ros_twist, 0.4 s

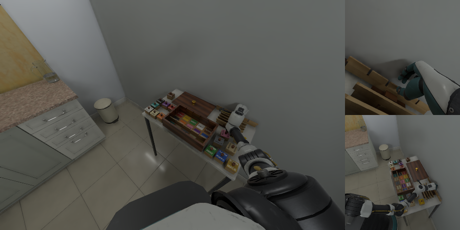R 464 -702 65, 26 -45 -85, 43 -74 52, 15, tips 15 31 125, 24 63 126, 6 60 125, -10 40 66, -21 39 60. Base. Camera 63 -29 699, 64 -23 -74, -35 -94 0

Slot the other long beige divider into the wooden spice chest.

twist: {linear: {x: 0.000, y: -0.003, z: -0.044}, angular: {x: 0.01, y: 0.01, z: -0.01}}
gripper: {position: 0.020}
thumb: {thumb_x: 0.000, thumb_y: 0.000, thumb_z: 0.000}
index: {index_x: 0.000, index_y: 0.000, index_z: 0.000}
middle: {middle_x: 0.001, middle_y: 0.005, middle_z: 0.000}
ring: {ring_x: 0.000, ring_y: 0.000, ring_z: 0.000}
little: {little_x: 0.000, little_y: 0.000, little_z: 0.000}
cmd_vel: {linear: {x: 0.000, y: 0.000}, angular: {z: 0.000}}
